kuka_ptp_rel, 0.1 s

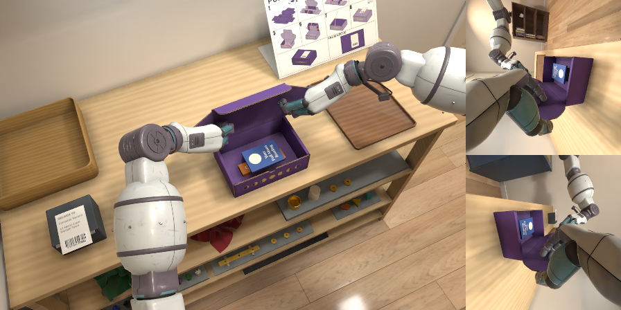R joints 73 42 -63 94 92 -40 -96, 799 -54 961, 71 26 -65, -36 93 -2, 42, tips 21 28 152, 30 87 154, 6 93 154. L joints 50 34 -18 91 83 -72 -111, 796 216 966, 70 -25 -67, 36 93 3, 52, tips 21 -19 153, 30 -89 154, 6 -92 155. Torso joints 514. Base. Camera 186 352 1808, 51 -17 -84, -39 -92 -5

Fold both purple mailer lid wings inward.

R: PTP_REL {A1 -0.12, A2 0.29, A3 -0.49, A4 1.26, A5 -3.75, A6 1.38, A7 4.96}
R: GRIP(31.0)
R: SET_thumb({thumb_x -0.1, thumb_y 1.8, thumb_z -0.2})
R: SET_index({index_x 0.0, index_y -1.8, index_z 0.1})
R: SET_middle({middle_x 0.0, middle_y -1.3, middle_z 0.2})
L: PTP_REL {A1 -0.82, A2 0.08, A3 0.10, A4 1.45, A5 -1.79, A6 1.44, A7 2.57}
L: GRIP(33.8)
L: SET_thumb({thumb_x 0.7, thumb_y -12.0, thumb_z -2.0})
L: SET_index({index_x 0.0, index_y 5.7, index_z -1.5})
L: SET_middle({middle_x 0.1, middle_y 1.8, middle_z -1.4})
